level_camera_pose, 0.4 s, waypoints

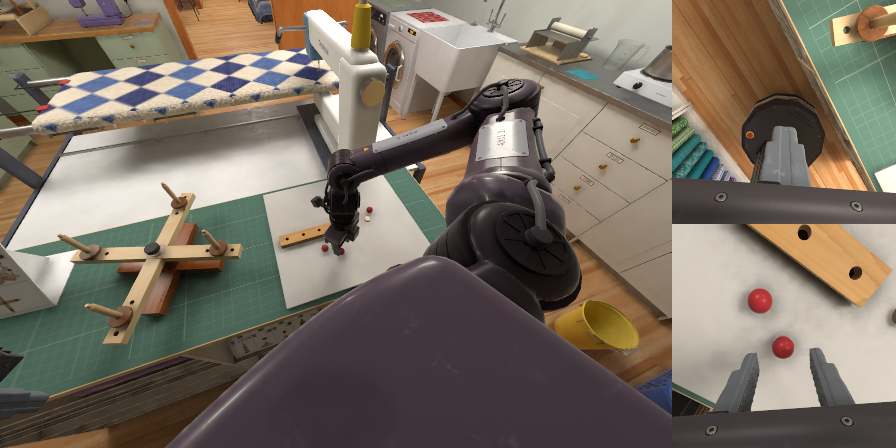R 19 599 352, 0 100 0, 53 0 85, 46. L -420 393 -18, 0 100 0, 27 0 96, 0. Base. Head -44 54. Camera 656, 0 81 59, 100 0 0
R505650338500600500553500585046 L395598245500600500527500596000 B500500500 E500500

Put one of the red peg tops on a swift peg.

R504658338500600500553500585046 L395598246500600500527500596000
